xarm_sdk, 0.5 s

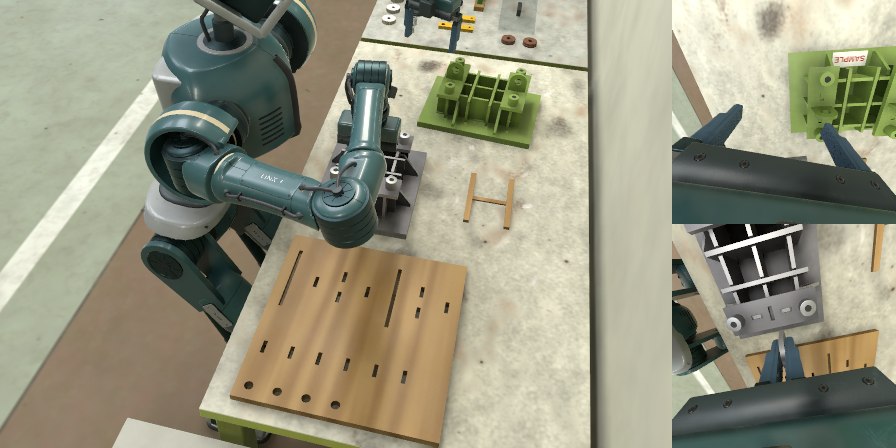R 312 -38 997, 0 0 -100, 100 0 0, 6. L 359 440 1019, -1 1 -100, 93 -36 -1, 110. Base. Camera 500 -1037 1875, -17 68 -71, 97 25 0
right.set_servo_cartesian([311.9, -37.6, 997.1, 179.9, 0.0, 90.2])
right.set_gripper_position(45)
left.set_servo_cartesian([359.4, 439.8, 1019.2, -179.5, -0.3, 68.8])
left.set_gripper_position(850)
base.move(0.0, 0.0, 0.0)

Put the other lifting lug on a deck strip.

right.set_servo_cartesian([296.5, -0.3, 977.4, 179.9, -0.4, 90.2])
right.set_gripper_position(0)
left.set_servo_cartesian([359.6, 439.5, 1019.6, -179.5, -0.3, 68.8])
base.move(-0.1, 0.0, 0.0)
